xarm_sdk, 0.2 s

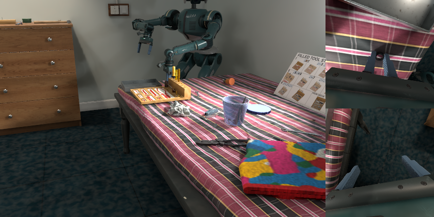R 444 -195 178, 34 0 -94, 0 -100 0, 110. L 564 177 16, 0 -1 -100, -49 -87 1, 21. Base. Camera 2179 1524 575, -71 -62 -34, -66 75 0
right.set_servo_cartesian([443.6, -194.8, 178.4, 179.8, -19.6, 0.0])
right.set_gripper_position(850)
left.set_servo_cartesian([563.7, 177.2, 16.0, 179.5, 0.1, -29.3])
left.set_gripper_position(158)
base.move(0.0, 0.0, 0.0)

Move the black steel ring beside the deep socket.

right.set_servo_cartesian([443.4, -194.8, 178.7, 179.8, -19.6, 0.0])
left.set_servo_cartesian([563.8, 177.3, 12.4, 179.6, 0.1, -29.3])
left.set_gripper_position(0)
base.move(0.1, -0.1, 0.0)
